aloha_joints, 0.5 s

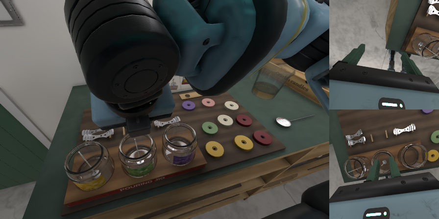R joints 142 18 -83 120 89 -97 102, 419 -22 179, 42 0 -91, 0 -100 0, 26. L joints 139 63 -79 119 -69 109 -120, 404 303 192, 0 1 -100, -1 -100 -1, 98. Torso joints 357. Base. Head -16 42. Camera 211 -22 404, 71 -20 -68, -28 -96 0
[2.428, 1.105, -1.387, 2.078, -1.199, 1.909, -2.099, 0.89, 2.470, 0.320, -1.450, 2.098, 1.561, -1.686, 1.778, 0.23, 0.357, 0.000, 0.000, 0.000, -0.279, 0.742]

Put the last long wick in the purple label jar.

[2.427, 1.104, -1.388, 2.077, -1.201, 1.908, -2.100, 0.89, 2.511, 0.555, -1.389, 2.000, 1.620, -1.728, 1.451, 0.23, 0.358, 0.000, 0.000, 0.000, -0.276, 0.740]
